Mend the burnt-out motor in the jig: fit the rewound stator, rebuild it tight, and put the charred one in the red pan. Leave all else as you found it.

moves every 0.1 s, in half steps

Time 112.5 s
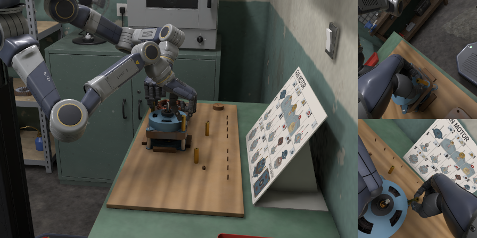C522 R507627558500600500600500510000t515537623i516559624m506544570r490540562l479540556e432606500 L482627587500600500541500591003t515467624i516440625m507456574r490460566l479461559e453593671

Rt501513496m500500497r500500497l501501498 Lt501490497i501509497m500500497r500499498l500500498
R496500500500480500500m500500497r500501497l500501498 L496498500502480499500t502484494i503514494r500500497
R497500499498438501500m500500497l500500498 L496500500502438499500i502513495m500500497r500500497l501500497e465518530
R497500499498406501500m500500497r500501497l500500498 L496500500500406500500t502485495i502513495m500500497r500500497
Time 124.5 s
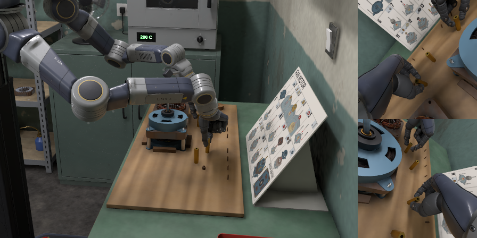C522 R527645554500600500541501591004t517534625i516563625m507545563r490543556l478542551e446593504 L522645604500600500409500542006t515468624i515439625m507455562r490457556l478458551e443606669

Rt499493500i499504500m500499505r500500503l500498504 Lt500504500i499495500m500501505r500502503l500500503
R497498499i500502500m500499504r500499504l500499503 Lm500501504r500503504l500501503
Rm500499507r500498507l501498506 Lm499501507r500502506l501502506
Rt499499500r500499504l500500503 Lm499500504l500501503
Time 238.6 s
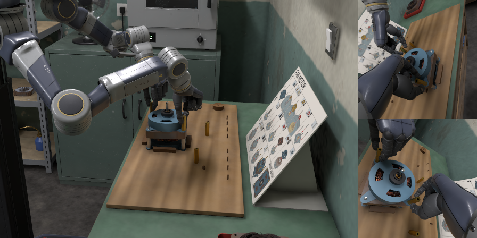C522 R507628558499600499534501594007t514531624i516563625m506543568r490541560l479540554e437597492 L481628587500600500436500577008t515470624i516437625m507456568r490459561l478460555e441599679

R498498501502396499500t500499501m500499503r500499503l500499502 L499498498500396500500r500500502l500500502
R498498501500392500500t500502501i500497500m500500506r500499506l500499505 L498498501502392499500t500496500i500504500m499500505r500501505l501501504
R498498501500392500500t501504500i501496500 L498498501502392499500
R499496503502402499500t501505500i501495500 L498500501502400499500t500496500i501505500l500500502e537518403
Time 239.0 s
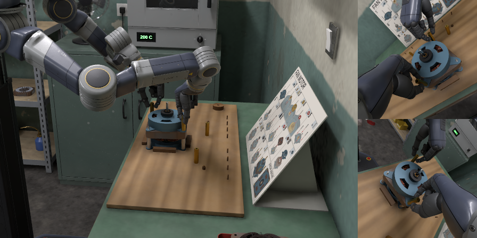C522 R507628558500600500456500590003t515533624i516560625m506543574r490540566l478539559e451585504 L481627587500600499400500507004t515467624i516440626m506457574r490460566l479461559e444608663

R498496501502438499500t500503499i500497499 L498502501502436499500i500502499
R496498502500476500500t501509497i501492497m500500498r500500498l501500498 L496500500502474499500t501493497i501508497m500500498r500500499l500499499
R496500500t501515495i502487495m500500497r500500497 L496500500503494501500t501487495i502513495m500500497r500500497l501500497
R497498499497508499500t502517494i502486495m500500497r500500497l501501497 L496500502503508501500t501490497i502510497l501500497
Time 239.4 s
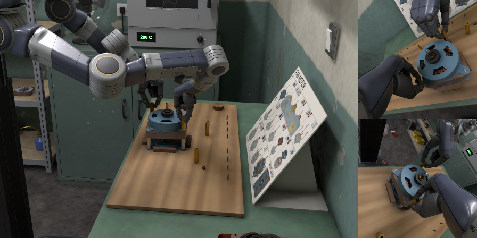C522 R507628558500600500440499580001t515535624i516557624m506543572r490540564l479539558e456580512 L481628587500600499401500487000t515464623i516442625m506456572r490460565l479461558e447609655

R497500499497548499500m500500497r500500497l501501497e476526454 L498500501502548499500i502510497m500500497r500500497
R497500499499588498500m500500497r500500497 L497500499502588499500m500500497r500500497l501500498e474482585
R495498498500606500500t502515495m500500497r500500497l500500498 L496500500501606502500t501489496i501510496m500500497r500500497l501500498
R497500497502608499500m500500497r500500497l500500498 L496500502501610502500t501487495i501512495m500500497r500500497l500500498e475460587
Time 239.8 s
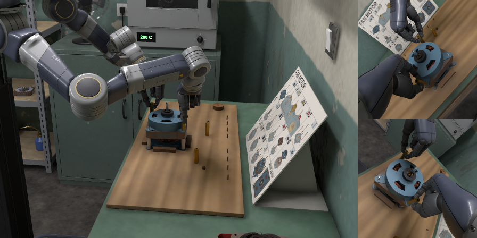C522 R507628558500600499490501600000t514536624i516558625m506544569r490540561l479540555e447589498 L481628587500600501409500541000t515465624i516442625m506456569r490460561l480461555e442605669

R497500499502606499500 L496500502498606501500t501486495i502514494m500500497r500500497l500500498
R497498499502602499500m500500497r500501497l500501498 L496500502498602501500m500500497l500500498
R497498499499600498500 L498498501498600501500m500500497r500499498l500499498
R496500500499602498500m500500497l500501498e472528497 L500498500498600501500t502487496m500500497
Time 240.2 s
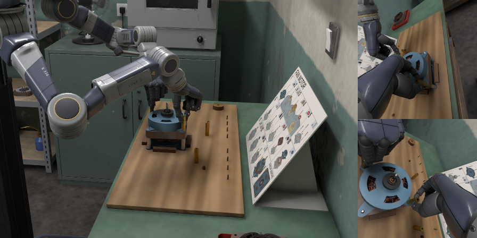C522 R507628558500600499563501577000t514537624i516558625m507544565r490541557l478541552e435599491 L481628587500600501465499594000t515464623i516442624m506456565r491460558l479460552e443595680

R496500500500602500500 L500498500498602501500
R497498499500604500500t503514495i503485494m500501498r500501499l500501499 L500498500498604501500m500499498r499499499l500499499
R497498499499582498500 L500498500498582501500
R497498499499540498500 L499498498498540501500
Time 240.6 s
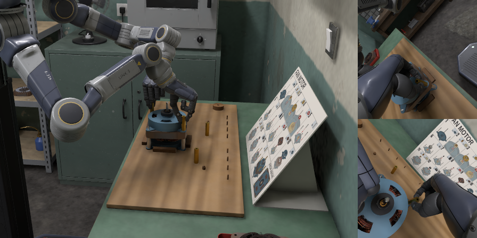C522 R507628558500600500599500514000t515537624i517558625m507545563r490542556l478542551e434604497 L481628587500600500537500593001t516464624i516443624m506455562r490459557l478459551e452589674

Rr500502499 Lr500498499l500499499
R496498500
hold
Rt501507498i500492497r500499500 Lt500493498i501507498
R497498499500498500500t500499500i500499500 L497498499500498500500t499500500i500500501r500501500
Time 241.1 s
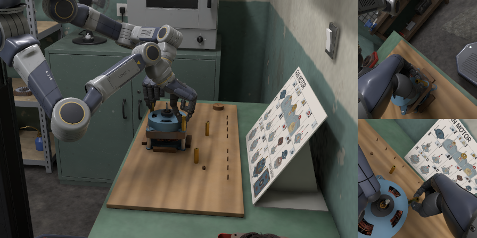C522 R507628558500600500599500512000t515537624i517559625m507545563r490543556l478542551e434604497 L481628587500600500538500592001t516465624i516443624m506455562r490457556l478458550e453589673

R497500499500496500500t500498500i500501500 Lt500501500i500499500
R497500499t500497500i500502500 L497500499500498500500t500502500i500498500
R497500499500474500500i500502500 L500500500500474500500i500499499
R498500501498432501500e492482466 L498500501500432500500l500500501e464512537
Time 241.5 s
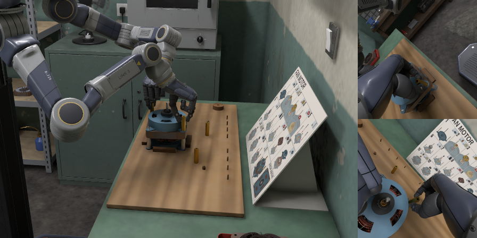C522 R507628558500600500598500522005t515534624i516562625m507545563r490542556l478542551e433604496 L481628587500600500530500595005t516467624i516440625m506455562r490458556l478458550e452590674

R497498499500406500500t500498500m500500501r500500501 L496500500500406500500e449524539
R497496499502400499500t500498500m500500502r500499504l500499501 L496498500499400498500e446548517
R499498498502400499500i499501500m500497504r500499503l501497503 L497498499499400498500
R502498499502400499500m500498504 L497498499500400500500
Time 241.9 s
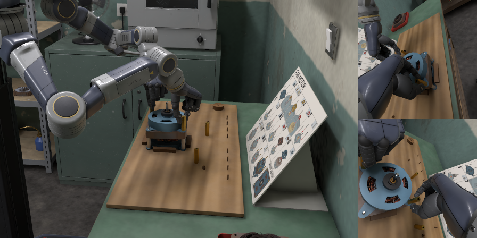C522 R507628558500600499558501582007t514532624i516563625m507544565r490541559l478540552e435597490 L481628587500600500458500591005t516467624i516440624m506455562r490458556l478458551e441598679

R501498502502400499500m500499503r500500502l501499502 L500498500500400500500
R501498502500396500500t501499501m500500502r500499504l500500502 L500500500502396499500i500501500
R498498501500392500500t500503501i500495500m500501507r500499507l500500506 L498500501502392499500t499496500i499501501m500502512r500502510l501503508
R498496501501392502500t500504500 L498498501502392499500
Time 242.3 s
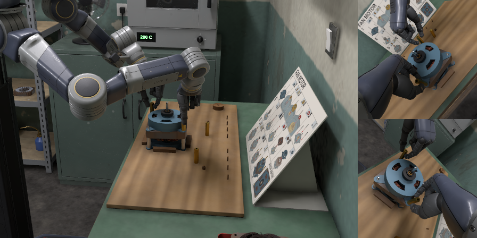C522 R507628558500600499482501598006t515531625i515562626m507542570r491540563l479539556e448588499 L481628587500600500406500534004t515467624i516440625m506456565r490459559l478459553e441607667

R498496501500404500500t500503500 L497500499502404499500t499501501i500503501m500500509e536516406
R496496502502442499500t501506498i501494498r499500500 L497500499502440499500t501496499i501503499
R496498500500478500500t501513496i502489496m500500497r500500497l500500498 L496500502502478499500t501490496i501509496m500500498r500499498l500499498
R497500499t502517494i503485494l501500497 Lt502483494i503514494m500500497r500500497l501500497
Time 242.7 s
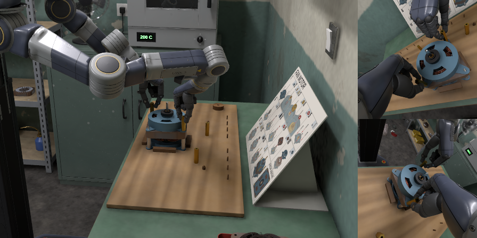C522 R507628558500600500440500580001t515535624i516558625m507544573r490540565l478539559e456579511 L481628587501600499401500488001t515465624i516442625m506456574r490460565l478461559e446610654

R496500500497512499500m500500497r500500497 L496500500503512501500t501485495m500500497r500500497l501499497
R497500499499552498500m500500497r500500497l501501497e473530448 L498498501503552501500i502514494m500500497r500500497l501499498
R497500497500590500500t503516495m500500497r500500497 L498498501500590500500m500500497r500500497l500500498e474482585
R497500497500608500500m500500497r500500497l500500498 L498498501500606500500i502514495m500500497r500500497l500500498
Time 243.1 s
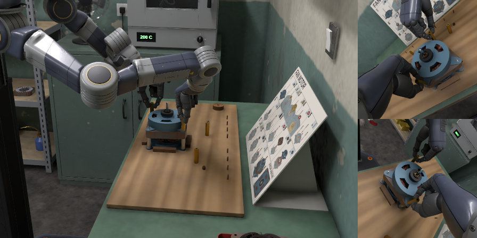C522 R507628558500600499472501596000t514536624i517557625m507544569r490540561l479540555e450585501 L481628587500600500403500524000t515464624i516442624m506456569r490460561l479460555e443608664

R497498499500610500500m500500497r500500497l500500498 L496498502500608500500t502485495i502513495m500500497r500500497l500500498
R496498500502606499500 L498500501498604501500e490452568
R496500500501602497500i502485494m500500497r500501498l500501498e442552477 L498500501498602501500i502514495m500500497r500499498l500499498
R496500500501600497500 L498498501498600501500
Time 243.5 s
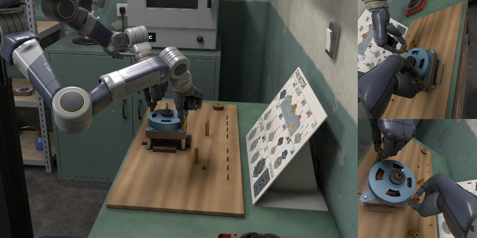C522 R507628558500600499549501587000t514537624i517558625m507544565r490540558l479540553e436597491 L481628587500600501449499586000t515464624i516442624m506456566r490459558l479460553e441598679

R496498500502602499500 L500498500498600501500m500500497r499499498
R496500500500602500500t504514495m500501498r499501499l500501499 L500498500498602501500
R496500500499604498500t504513495m500501499 L500498500498604501500t501486495i502513495m500499499r500499499l500499499
R497498499499578498500t502506498i501492498 L499498498498578501500t500493498i501506498
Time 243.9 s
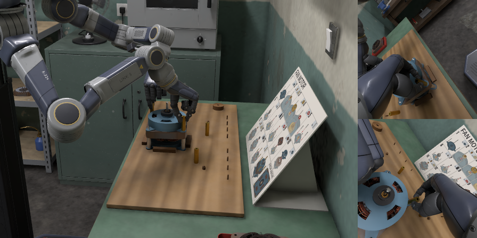C522 R507628558500600500596500528000t515537624i517559625m507545563r490541557l478541551e433604495 L481628587500600501524499597000t516464624i516442625m507456563r490458556l478459551e450590675

Rt499500500i500499500m500499501r501499501l500499501 Lt499500500i500500499m500500501r500500501l500500501
Rt499499500i500502500 Lt500502500i500498500l500501501
R496500500500498500500t500498500i500503500 L499498498500498500500t500503500i500497500
R497500499500470500500t500497500i500503500 L499500498500470500500
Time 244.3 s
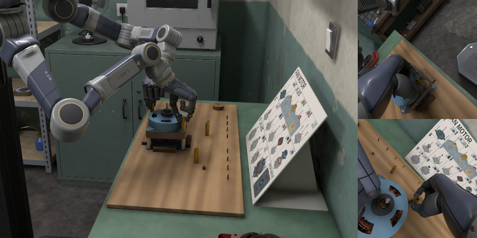C522 R507628558500600500599500514003t514535624i517561625m507544564r491540558l478540552e434605498 L481628587500600500537500593004t516467624i516440625m507456564r490459557l478459552e453590673

R498500501498428501500 L497500499500428500500i500499500
R498498501500406500500t500497500m500500501r500500501 L496500500500406500500t499502500m500500502r500500502l501500501
R499496498502400499500i499500500m500500505r499500503l500500502 L496498500499402498500i499499500m500502504r500501504l501501504e447548514
R499496498502400499500t501498500m500500506r499499504l501498503 L496498500500400500500i499498501m500502504r500501504
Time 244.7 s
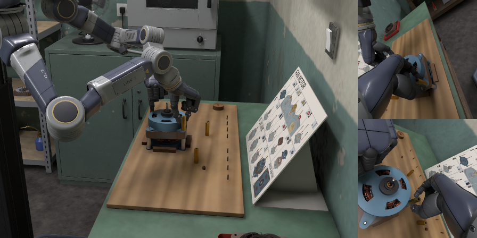C522 R507628558499600499571501570007t514531624i517563626m507543566r491540559l478540553e434601492 L481628587500600500475500597006t515469624i516438625m507457566r490459559l478459554e442597679

R502498499502400499500i499500500m499500506l501499505 L499498498500400500500t500501500m500502504r500501504l500500503
R500498500503398501500m499500505r500500502 L500500500500400500500m500500502r500500504l500500502
R500498500501394502500m500500502r500500502l500500503 L500500500500394500500m500500502r500500502
R499498503500392500500t500504500i500495500m500500503r500501504l500500502 L498498501502392499500t500496500i501506500m499498505r500500503l501501503
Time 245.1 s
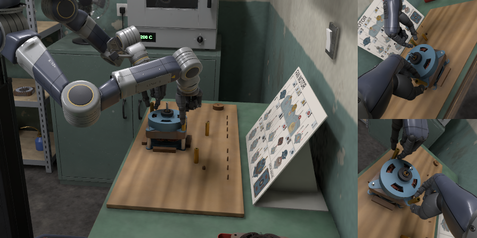C522 R507628558499600499501501600008t515530624i516563626m506543572r490540563l479539558e445591497 L481628587499600499414500551007t515470624i515436626m507458570r490460564l478460557e439607671

R499498503502394499500 L497498499502392499500r500500502
R498496501502408499500i500495500 L496500500502406499500t500496500e535512411
R496496500500450500500t500501500i500498499 L496502500502448499500t500499500i500503499
R496498500500486500500t501507498i501492497m500500498r500500499l500500499 Lt501493498i501509497m500500498r500500498l500500499
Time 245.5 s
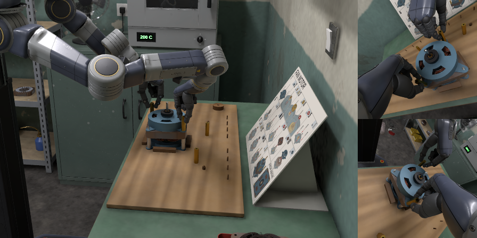C522 R507628558500600500442500581003t515533624i516559626m506543575r490540566l479539559e456580511 L481628587501600499400500490003t515466624i516441626m506456574r490460566l479461560e445610655

R496500500499498498500t501513496i502487495m500500497r500500497l501500497 L496500502503498501500t501487495i502514494m501500497r500500497l500500497
Rt502516494i503485494m500500497 Lm501500497r500500497
R497498499m500500497r500500497l501501497 Lt501487495i503515494m500500497r500500497l501500497
Rt502516495i502486495m500500497r500500497 Lt501486495m500500497r500500497
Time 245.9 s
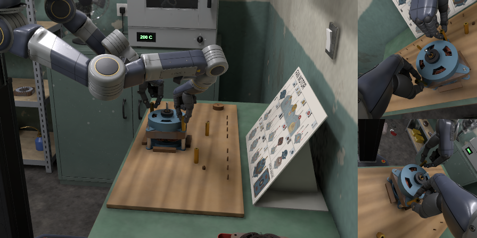C522 R507628558500600500441500581000t515535623i517557625m506543571r490540563l479540556e456580511 L481628587500600500401500489000t516465623i516443625m507456571r490460563l479461556e445610654

R496498500500502500500m500500497r500500497l500500498 L496498502500502500500m500500497r500500497l501499498
R497498499500532500500i502485494m500500497r500500497l500500498e485514470 L496498502500532500500m500500497r500500497l500500498
R497500499498574501500 L496498502500574500500m500500497l500500498
R497500499499600498500t503515495m500500497r500501497l500501498 L496498502502600499500m500500497r500499497l500500498e469480590
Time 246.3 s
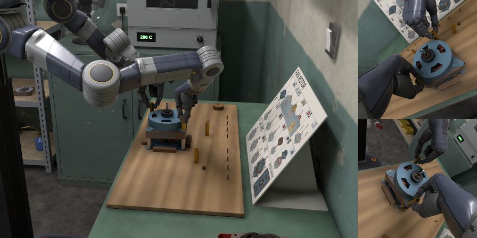C522 R507628558500600500456500590000t514535624i516557625m506544568r490540560l479540554e452585504 L481628587500600500400500507000t516464623i517443625m507456567r490460560l479460554e442610661

R497500499499608498500 L496498502500608500500
R497500497502610499500m500500497r500501498l500501498e433552446 L496498502500608500500m500500497l500499499
R497500499502608499500e438554468 L499500503500608500500
R497500499500604500500e448558496 L502498504498604501500i501514495m500499498r499499499l500499499
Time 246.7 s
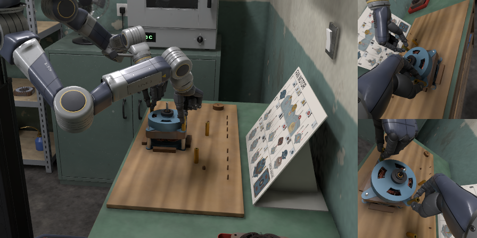C522 R507628558500600499544501590000t514536624i516558625m506544564r490541557l478541551e437597492 L480628586500600502444499583000t516463623i517444624m507456563r490459557l479459552e440601677

R497500499500602500500t503514495m500501498r499501499 L503496503496600502500
R497500499499602498500 L503498503497600499500
R495500498499604498500 L505498502497604499500r500498499l500499499
R496498500499588498500t501508498i501490497 L504496500498588501500t499492498i501508497r500499500
